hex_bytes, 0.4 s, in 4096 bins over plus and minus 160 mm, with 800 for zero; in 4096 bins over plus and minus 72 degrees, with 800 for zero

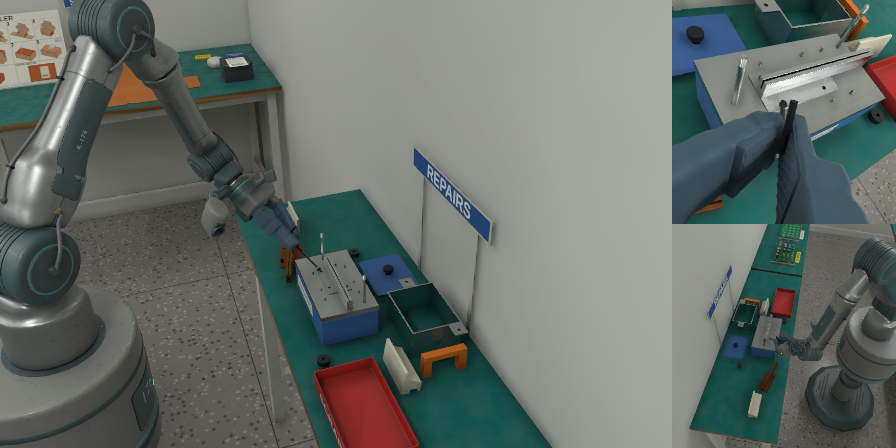R -120 759 1150, 68 63 -37, -41 -9 -91, 3. Base. Camera 898, -2 53 85, 100 3 0

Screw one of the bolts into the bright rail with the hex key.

8E081E7CE8246C0803FF7800800800
